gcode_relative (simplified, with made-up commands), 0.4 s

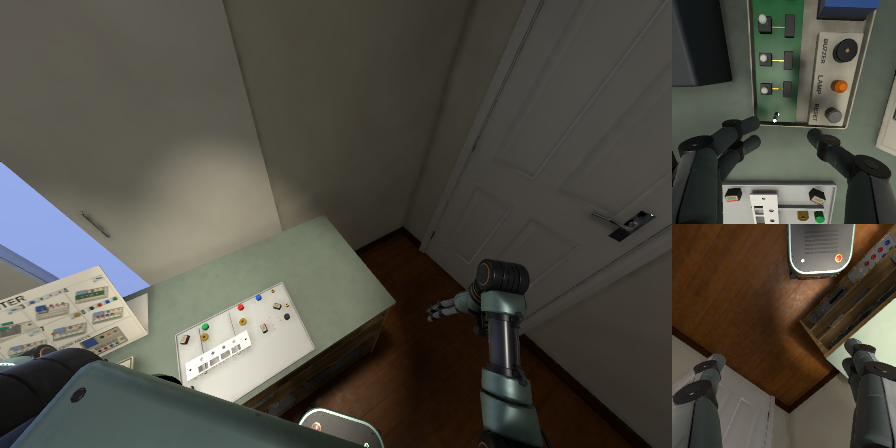R 454 -261 1012, 0 0 -100, 0 100 0, 126, tips 0 -75 146, 12 74 147, -12 74 147. L 85 694 857, 0 -3 -100, 76 65 -2, 51, tips 0 34 145, 12 -34 146, -12 -34 147. Base. Head 14 46. Camera 133 18 1664, 67 16 -72, 23 -97 0

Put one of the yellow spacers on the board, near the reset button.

T1 G91 G1 X-1.1 Y1.0 Z0.8
T2 G91 G1 X12.8 Y-0.1 Z-0.6 A-0.1 B0.0 C-1.5 S41.9
T2 M100 (thumb) 0.0 -6.8 0.0
T2 M100 (index) 0.0 7.1 0.0
T2 M100 (middle) 0.0 7.5 0.0
